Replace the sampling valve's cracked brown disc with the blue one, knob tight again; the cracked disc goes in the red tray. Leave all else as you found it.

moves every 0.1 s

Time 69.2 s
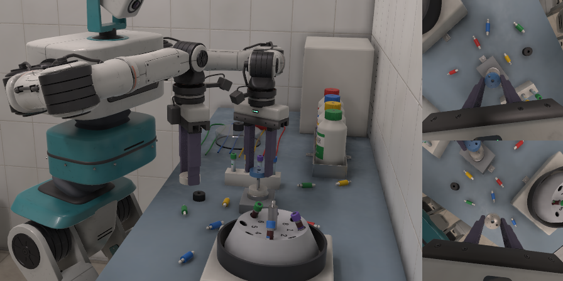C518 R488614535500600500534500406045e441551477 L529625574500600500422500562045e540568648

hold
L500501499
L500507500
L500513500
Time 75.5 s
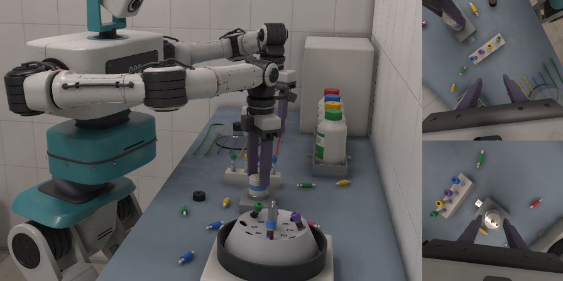C518 R529629574500600500533500406062e477559520 L541614629500600500422500562062e520565699

R500476500
R491478502500499500500
R475487506500498500500e494488488
R462494509500498500500e493489485
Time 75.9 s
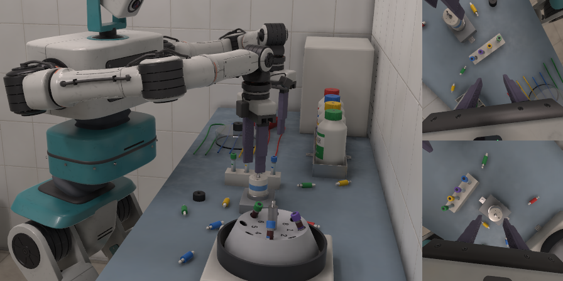C518 R524621575500600500535500406062e475554518 L541615629500600500422500562062e520565699

R456498510500497500500
R454501511500497501500
R454504511500497501500
R458509511500496501500
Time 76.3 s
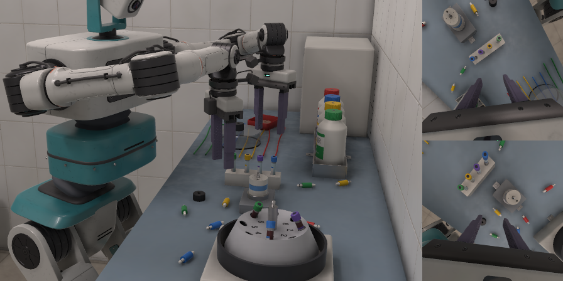C518 R507621579501600500538500408062e473551512 L541614629500600500422500562062e520566699

R465516509500497501500
R474521506500498501500
R484522504500498501500
R492519502
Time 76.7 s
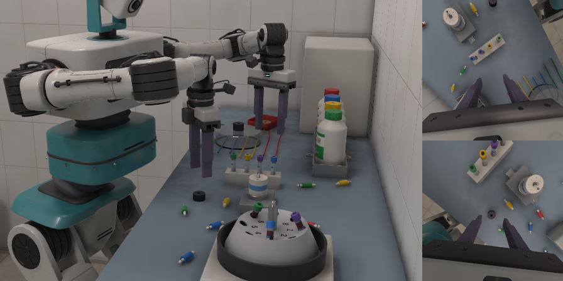C518 R493629583500600500542500409062e473555511 L541614629500600500422500562062e520566699

R497514501
R499508500
R500503500
hold
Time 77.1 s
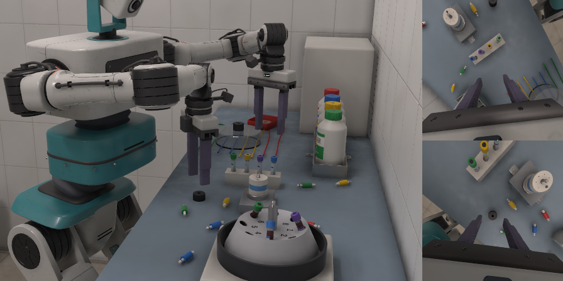C518 R492633583500600500543500410062e473557511 L541614629500600500422500562062e520566699

hold
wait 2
R501506500500499500492
R501512500
R500517500
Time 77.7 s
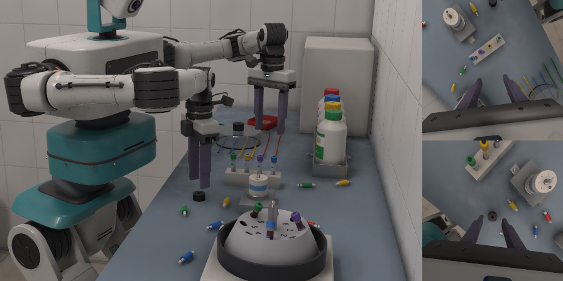C518 R492637583500600500544500410054e474558511 L541614629500600500422500562062e520566699

R500519500
R500518500
R500517500
R500513500
